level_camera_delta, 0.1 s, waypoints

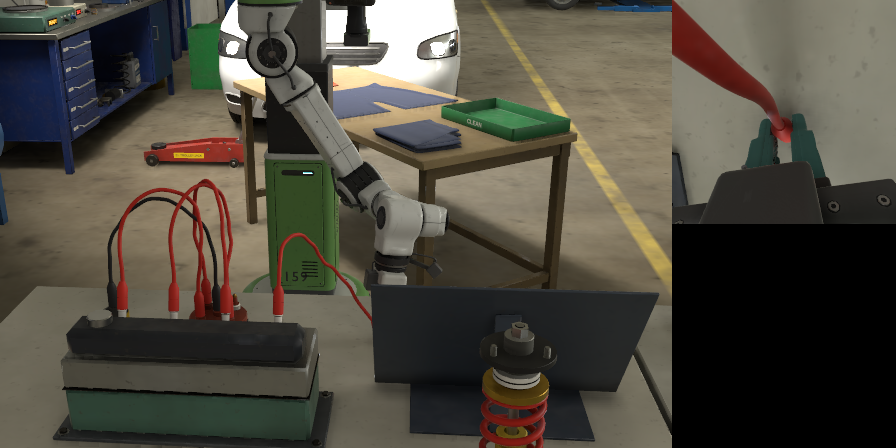R 82 786 1453, -14 98 -14, -15 12 98, 17. Base. Camera 1578, 0 36 93, 100 1 0

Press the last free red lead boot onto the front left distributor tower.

R483466497496489507483 B500500500
